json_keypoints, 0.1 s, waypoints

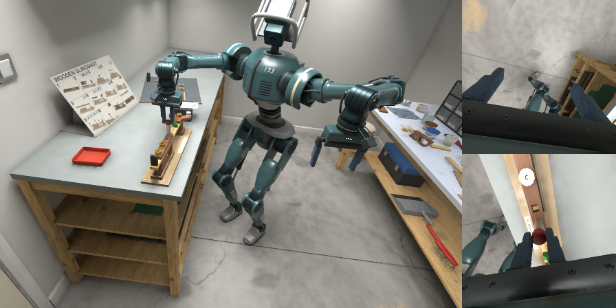R 543 -89 179, 0 -1 -100, 67 -74 1, 23. L 353 535 268, -1 0 -100, 71 -71 -1, 110. Base. Camera 1003 722 690, -59 -55 -58, -73 67 10
{"right": {"points": [542.5, -88.1, 298.7, 528.6, -73.0, 178.6, 557.3, -104.5, 178.9]}, "left": {"points": [353.7, 534.6, 387.6, 398.6, 489.2, 267.0, 306.7, 581.2, 268.2]}, "base": [0.0, 0.0, 0.000]}

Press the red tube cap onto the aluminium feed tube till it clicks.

{"right": {"points": [542.9, -89.9, 291.2, 532.0, -76.7, 171.4, 553.8, -100.8, 171.1]}, "left": {"points": [353.7, 535.5, 387.8, 397.9, 488.9, 267.4, 307.4, 582.3, 268.2]}, "base": [0.0, 0.1, 0.000]}
